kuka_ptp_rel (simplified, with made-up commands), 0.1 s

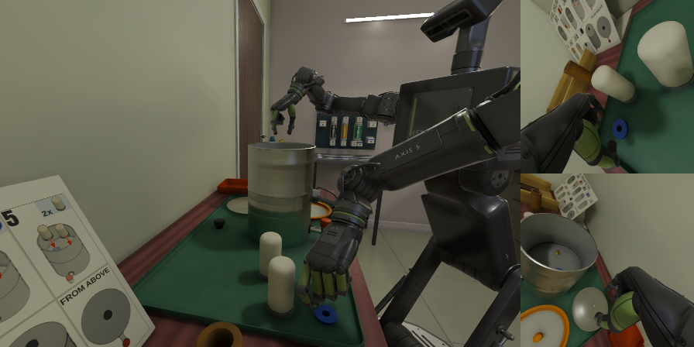R joints 109 77 -88 121 83 -74 36, 440 -304 317, 0 0 -100, 98 18 0, 27, tips 15 18 124, 15 76 125, 7 44 74, -10 40 66, -21 39 59. L joints 92 27 -125 93 50 -69 100, 543 196 42, -7 19 -98, -94 -34 0, 34, tips 15 -13 110, 15 -81 110, 6 -43 74, -10 -40 66, -22 -39 59. Torso joints 465. Base. Camera 766 503 359, -28 -93 -23, -96 28 1

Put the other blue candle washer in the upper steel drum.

R: GRIP(26.7)
L: PTP_REL {A1 -0.97, A2 -0.29, A3 -0.03, A4 -0.75, A5 -0.67, A6 0.35, A7 0.31}
